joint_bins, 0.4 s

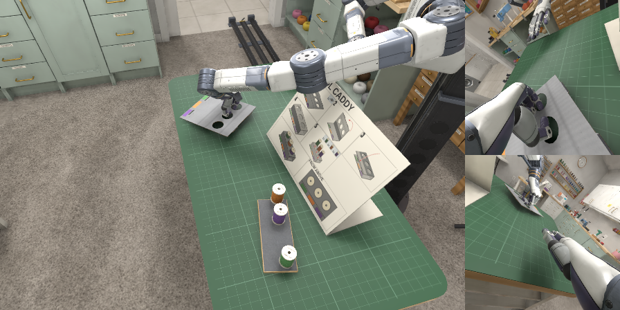R joints 50 29 -105 126 -12 -81 89, 385 9 804, 27 11 -96, 89 35 30, 30, tips 56 104 74, 27 144 97, 4 153 102, -17 145 98, -40 122 85. L joints 71 28 -92 29 -52 82 69, 625 286 797, -1 -1 -100, 22 97 -1, 8, tips 17 -28 107, 18 -58 108, 7 -44 68, -10 -41 60, -22 -41 55. Torso joints 698. Base. Camera 291 1112 1593, 24 -60 -76, -93 -37 0

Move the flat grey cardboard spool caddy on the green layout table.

122 114 129 121 126 120 127 79 128 128 128 128 128 128 128 128 128 128 128 128 128 128 128 131 140 116 200 124 70 197 13 128 128 128 129 129 128 128 128 128 128 128 128 128 128 128 128 128 128 128
